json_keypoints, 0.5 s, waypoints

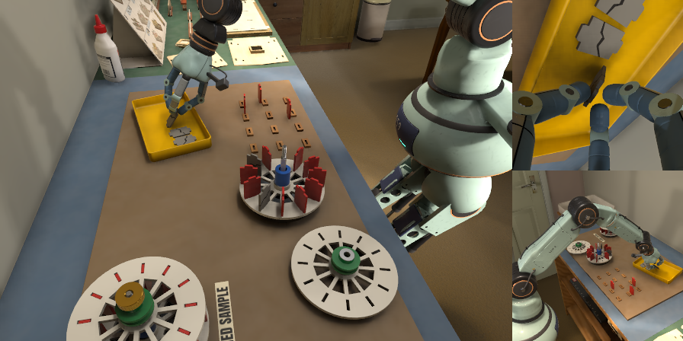R 665 95 62, 47 23 -85, 77 37 52, 12, tips 0 -16 147, 11 8 145, -10 8 146. Base. Camera 444 801 487, 3 -75 -66, -100 -4 0
{"arm": {"points": [608.8, 67.4, 164.7, 652.7, 89.2, 54.0, 677.6, 101.1, 70.9], "thumb": [0.0, -16.0, 146.5], "index": [11.1, 7.6, 145.4], "middle": [-10.1, 8.1, 145.6]}, "base": [0.0, 0.0, 0.000]}

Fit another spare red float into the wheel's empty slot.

{"arm": {"points": [601.7, 64.5, 177.3, 641.1, 83.9, 63.7, 673.6, 99.1, 85.2], "thumb": [0.0, -19.7, 146.5], "index": [15.8, 9.1, 146.3], "middle": [-16.8, 9.3, 146.5]}}
